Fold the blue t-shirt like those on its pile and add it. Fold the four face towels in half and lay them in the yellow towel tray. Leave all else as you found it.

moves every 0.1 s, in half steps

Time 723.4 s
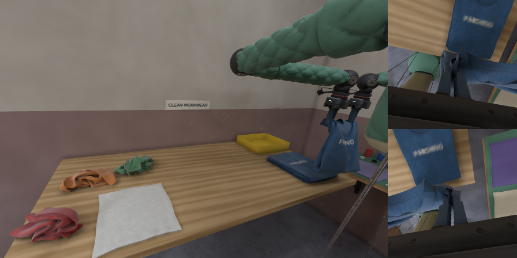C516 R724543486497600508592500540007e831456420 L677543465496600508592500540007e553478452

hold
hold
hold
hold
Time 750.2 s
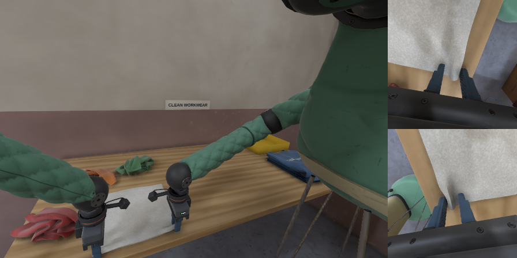C516 R493631378498600506460494591024e595540442 L436631351498600505540505409030e402481274

R504502495498500499509
hold
L502500497499500502503
hold
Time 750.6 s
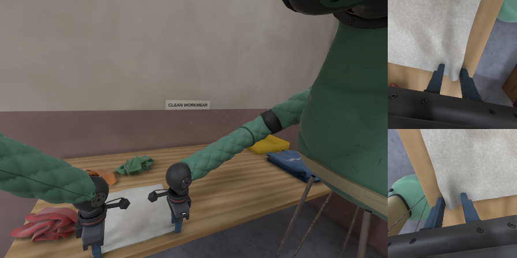C516 R493631377498600505460494592033e594540442 L436631351498600505540505409031e402481274

L502502497
L503502500500500500497
hold
R503502500499500502493 L501502498498500499492
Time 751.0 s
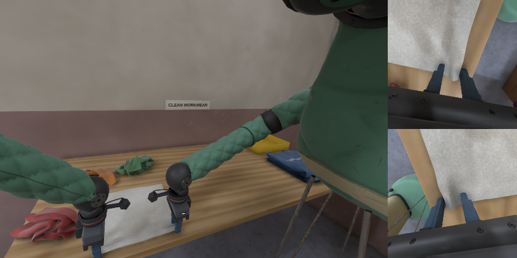C516 R493631377498600505460494592033e594540442 L436631351498600505540506409031e402481274

L502502497
hold
hold
hold
hold
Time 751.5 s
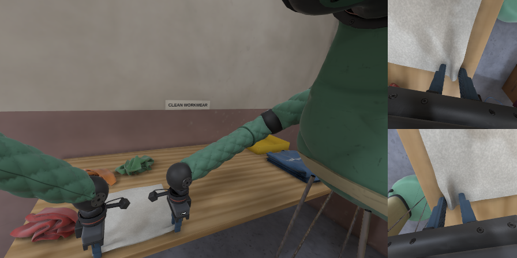C516 R493631378497600505460494592026e595540442 L436631351498600505540505409026e402481274

R504502498500500500495 L504500495499500502495
L504502495
R505504497498500499500 L502502497500500500495
hold
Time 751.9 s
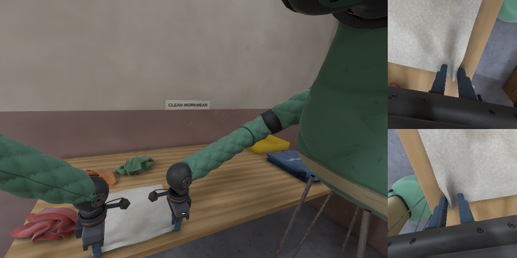C516 R493631378497600505460494592022e595540442 L436631351498600505540506409021e402481273

R504502498
R504502498
R504502498498500499494 L502502497497500500493
hold
hold
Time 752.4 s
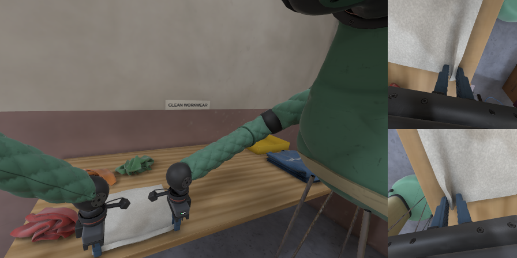C516 R493631378498600505460494592016e595540442 L436631351498600505540505408015e402481274

R505504497500500500500
hold
R504502498
R504502498498500499494 L504502495500500500495
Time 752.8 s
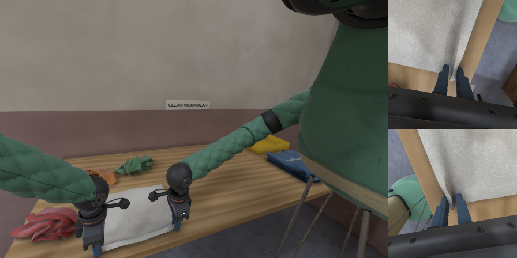C516 R493631378497600505460494591016e595540442 L436631351498600505540505408015e402481274

hold
R504502498498500499494
hold
R504504498500500500500
